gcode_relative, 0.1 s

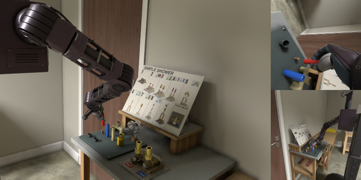R 444 125 86, 64 -4 -77, 7 100 0, 11, tips 13 28 105, 20 51 105, 5 51 106, -8 34 51, -18 33 46. Base. Camera -124 -842 513, 61 76 -23, 79 -62 6

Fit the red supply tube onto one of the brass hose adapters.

G91 G1 X-0.5 Y-18.3 Z12.5 A-0.2 B0.7 C-0.1 S0.0
